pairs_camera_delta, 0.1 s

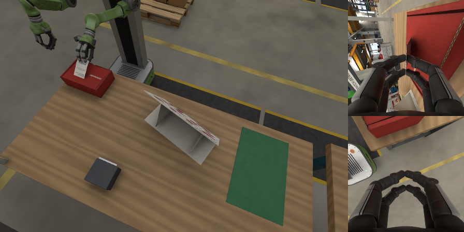R -775 -433 1028, -12 62 78, -62 56 -55, 0, tips 19 -8 145, 18 4 146, -18 6 146, -18 -7 146. L -551 -341 1009, -20 98 -4, 11 7 99, 0, tips 18 5 145, 18 -6 146, -18 -6 146, -18 5 146. Base. Camera 1716, 4 -45 -89

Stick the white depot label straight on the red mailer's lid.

R: position x=+44 y=+30 z=-19 rotation rx=+0.6 ry=-2.4 rz=-2.7 thumb thumb_x=+0 thumb_y=+2 thumb_z=-1 index index_x=+0 index_y=-4 index_z=-1 middle middle_x=+0 middle_y=-4 middle_z=-1 ring ring_x=+0 ring_y=+4 ring_z=-1 | L: position x=-1 y=+10 z=+15 rotation rx=+4.2 ry=+1.4 rz=-0.6 thumb thumb_x=+0 thumb_y=-11 thumb_z=-5 index index_x=+0 index_y=+18 index_z=-10 middle middle_x=+0 middle_y=+20 middle_z=-11 ring ring_x=+0 ring_y=-18 ring_z=-9 | base forward=+0 left=+0 turn_left=+0.0
